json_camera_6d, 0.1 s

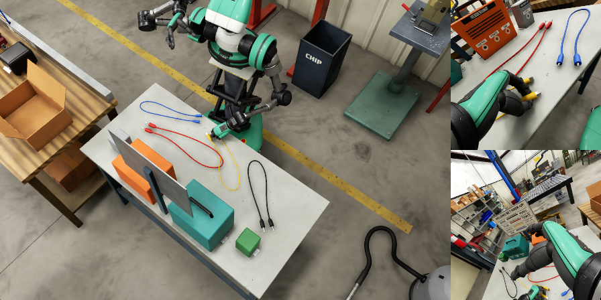R -196 -517 1804, 53 85 -7, -82 49 -30, 96, tips 15 -12 123, 21 106 124, 4 106 125, -13 107 122, -28 104 102. L -47 -96 2254, -15 28 95, 90 -36 25, 11, tips 15 -35 124, 23 -61 125, 7 -61 125, -10 -40 60, -21 -40 54. Base. Camera 1936, -1 -49 -87
{"right": {"position": [-0.196, -0.517, 1.804], "rotation": [0.224, -0.214, -0.951, -0.820, 0.486, -0.302], "gripper": 0.096, "thumb": [0.015, -0.012, 0.123], "index": [0.021, 0.106, 0.124], "middle": [0.004, 0.106, 0.125], "ring": [-0.013, 0.107, 0.122], "little": [-0.028, 0.104, 0.102]}, "left": {"position": [-0.047, -0.096, 2.254], "rotation": [-0.416, -0.888, 0.198, 0.896, -0.363, 0.254], "gripper": 0.011, "thumb": [0.015, -0.035, 0.124], "index": [0.023, -0.061, 0.125], "middle": [0.007, -0.061, 0.125], "ring": [-0.010, -0.040, 0.060], "little": [-0.021, -0.040, 0.054]}, "base": [0.000, 0.000, 0.000]}

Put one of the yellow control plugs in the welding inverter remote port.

{"right": {"position": [-0.196, -0.516, 1.804], "rotation": [0.224, -0.214, -0.951, -0.820, 0.486, -0.302], "gripper": 0.096, "thumb": [0.015, -0.012, 0.123], "index": [0.021, 0.106, 0.124], "middle": [0.004, 0.106, 0.125], "ring": [-0.013, 0.107, 0.122], "little": [-0.028, 0.104, 0.102]}, "left": {"position": [-0.044, -0.099, 2.246], "rotation": [-0.441, -0.882, 0.168, 0.882, -0.391, 0.263], "gripper": 0.000, "thumb": [0.018, -0.059, 0.114], "index": [0.022, -0.048, 0.120], "middle": [0.005, -0.048, 0.119], "ring": [-0.010, -0.040, 0.058], "little": [-0.021, -0.040, 0.053]}, "base": [0.000, 0.000, 0.000]}
